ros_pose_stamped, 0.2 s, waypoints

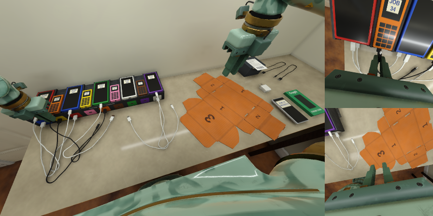R 408 -327 1033, 0 -1 -100, 1 -100 1, 21. L 539 400 836, 3 0 -100, -1 -100 0, 8. Base. Camera 175 -20 1266, 54 -16 -83, -28 -96 0
right_pose: {position: {x: 0.4080, y: -0.3267, z: 1.0330}, orientation: {x: 1.000, y: 0.003, z: -0.002, w: 0.003}}
right_gripper: {position: 0.0208}
left_pose: {position: {x: 0.5388, y: 0.3996, z: 0.8365}, orientation: {x: -1.000, y: 0.006, z: -0.016, w: 0.000}}
left_gripper: {position: 0.0078}
base: {forward: 0.0000, left: 0.0000, turn_left: 0.000}

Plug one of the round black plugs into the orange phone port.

right_pose: {position: {x: 0.4078, y: -0.3267, z: 1.0329}, orientation: {x: 1.000, y: 0.003, z: -0.002, w: 0.003}}
left_pose: {position: {x: 0.5440, y: 0.3990, z: 0.8372}, orientation: {x: -1.000, y: 0.006, z: -0.016, w: 0.001}}
left_gripper: {position: 0.0000}
